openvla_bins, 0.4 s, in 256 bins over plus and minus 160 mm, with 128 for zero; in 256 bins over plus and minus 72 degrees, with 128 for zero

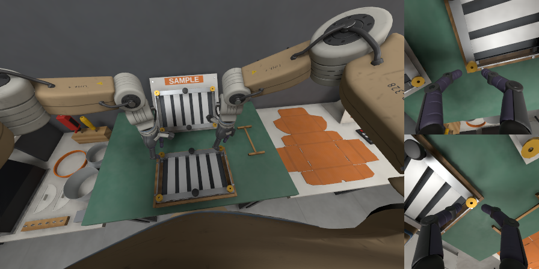R 88 44 612, 0 59 81, 64 -62 45, 37, tips 0 -27 146, 0 27 147. L -186 71 591, 0 59 81, -8 81 -58, 37, tips 0 27 146, 0 -26 147. Base. Camera 606, 0 -59 -81

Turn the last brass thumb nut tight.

129 138 140 128 128 128 71 128 131 129 128 126 128 128 137 140 128 128 128 71 128 126 128 128 130 128 128 128 128
